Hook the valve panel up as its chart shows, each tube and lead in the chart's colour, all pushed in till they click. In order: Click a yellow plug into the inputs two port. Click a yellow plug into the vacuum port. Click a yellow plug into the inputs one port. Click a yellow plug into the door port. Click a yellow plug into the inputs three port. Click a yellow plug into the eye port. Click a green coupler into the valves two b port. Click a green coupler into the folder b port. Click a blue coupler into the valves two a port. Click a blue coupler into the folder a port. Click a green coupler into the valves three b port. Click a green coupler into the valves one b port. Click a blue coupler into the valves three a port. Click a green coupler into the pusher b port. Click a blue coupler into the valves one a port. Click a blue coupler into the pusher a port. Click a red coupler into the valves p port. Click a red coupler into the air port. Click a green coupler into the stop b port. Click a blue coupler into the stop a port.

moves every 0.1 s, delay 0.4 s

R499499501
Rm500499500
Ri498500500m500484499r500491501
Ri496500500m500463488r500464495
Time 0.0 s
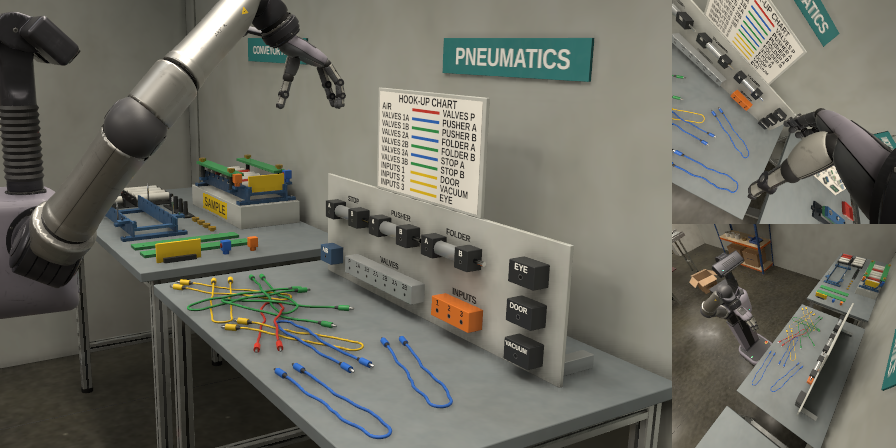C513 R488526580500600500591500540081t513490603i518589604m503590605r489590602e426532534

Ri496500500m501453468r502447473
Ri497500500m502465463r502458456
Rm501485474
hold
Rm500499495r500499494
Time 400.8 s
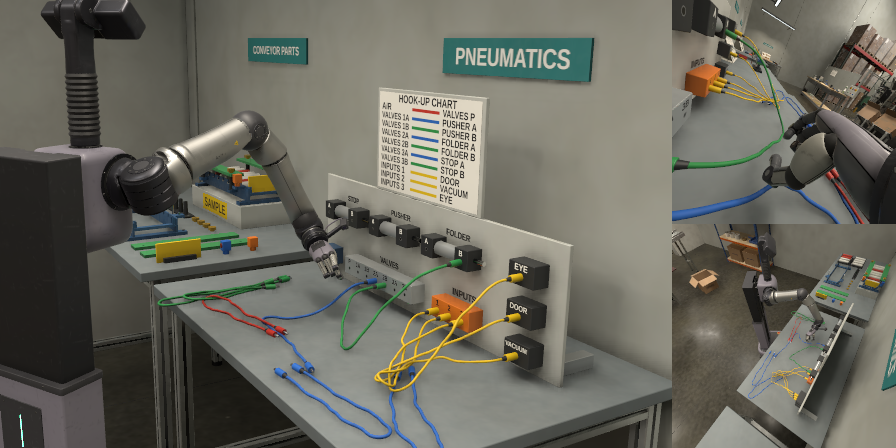C513 R504638679545584469489471405016t514520590i514560591m505536562r492534555e452549687

R489499450506524497500
R489499450505523497500
R488499450504523496500
R488499451504523496500e510492470
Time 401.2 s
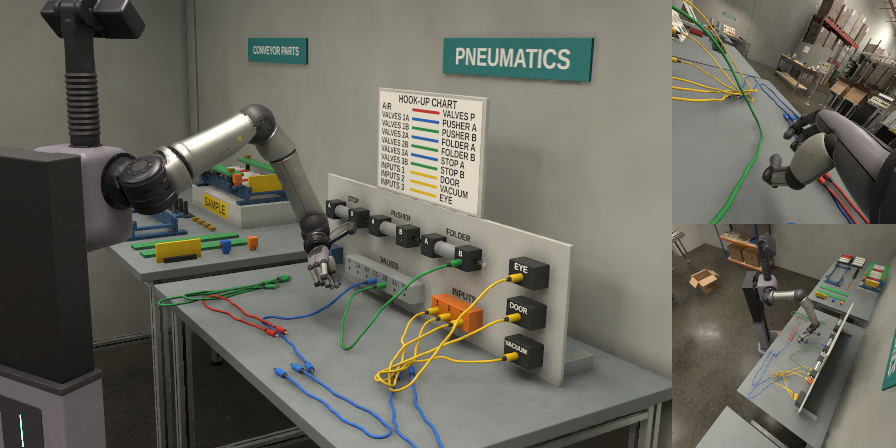C513 R500638662538585464463478410016t514520590i514560591m505536562r492534555e457545679

R488500451504524496500e509494470
R489502451504524496500
R488503452504523496500
R489505453503523495500
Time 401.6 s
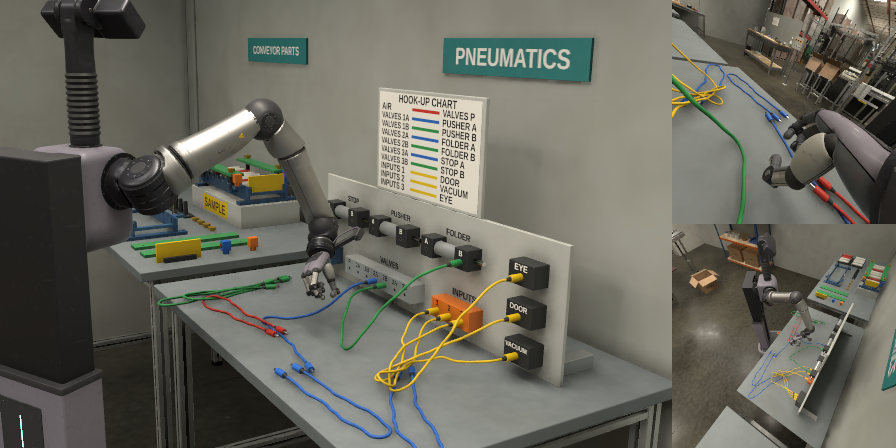C513 R496638645531586459439485422016t514520590i514560591m505536562r492534555e461542668

R489506455503523495500
R490510458502522495500
R492516465502519495500
R494522475501516496500
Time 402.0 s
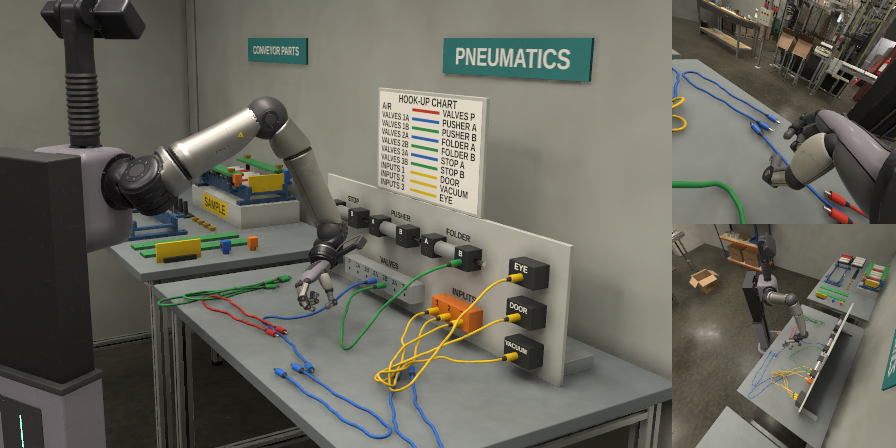C513 R493639628523587456419492442016t514520590i514560591m505536562r492534555e464540657

R496523486501512497500e511520478
R498519495500508498500e509518483
R499512499
hold
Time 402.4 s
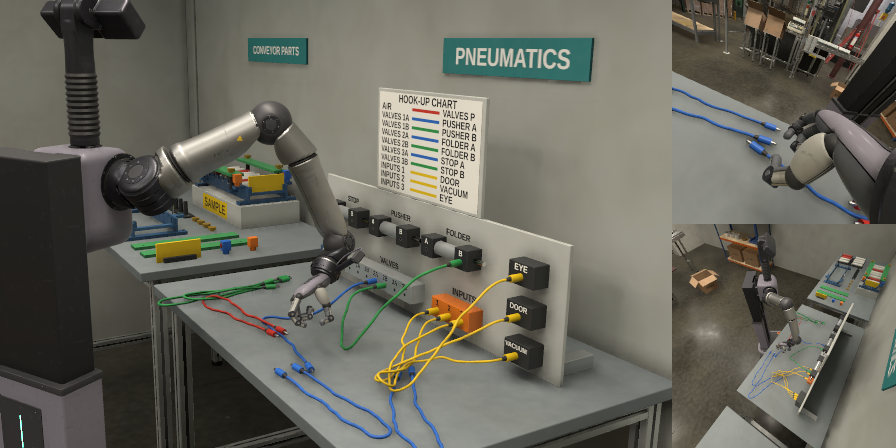C513 R490644615517587454407499463016t514520590i514560591m505536562r492534555e468544647

hold
hold
hold
hold
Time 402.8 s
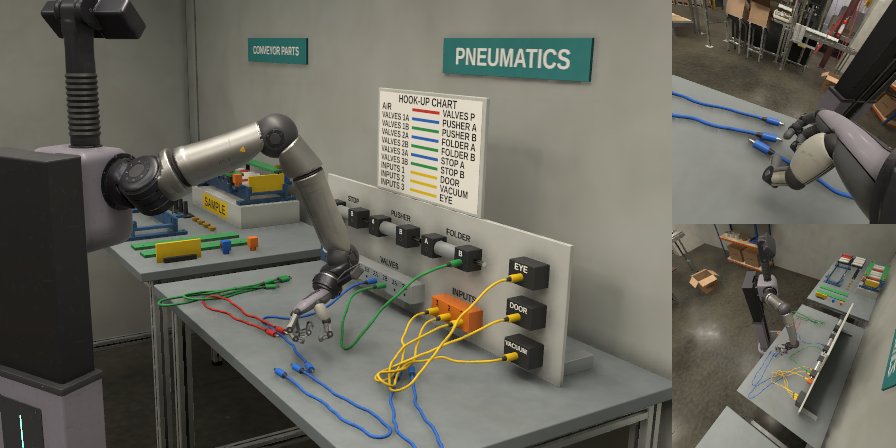C513 R489650614515587452405500470016t514520590i514560591m505536562r492534555e470548643

Rt499492500i499508500
Rt499486505i499517508
Rt499483511i499521514
Rt499481512i500521510
Rt501483507
